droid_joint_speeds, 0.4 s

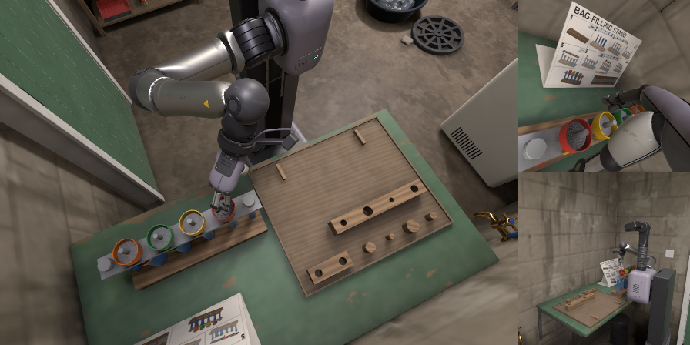R joints 147 83 64 116 -108 -114 80, 396 -376 342, -2 2 -100, 50 -87 -3, 81, tips 13 -10 103, 20 89 104, 5 89 105, -8 34 55. Torso joints 812. Base. Camera 574 -400 869, -33 15 -93, 49 87 -3

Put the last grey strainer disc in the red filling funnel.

[0.63, -0.58, -0.81, -0.17, 0.48, -0.01, 0.79, 0.00, 0.000, 0.000, 0.000, 0.000, 0.000, 0.000, 0.000, 0.000, 0.000, 0.000, 0.000, 0.000, 0.001, 0.000, 0.000, 0.000]
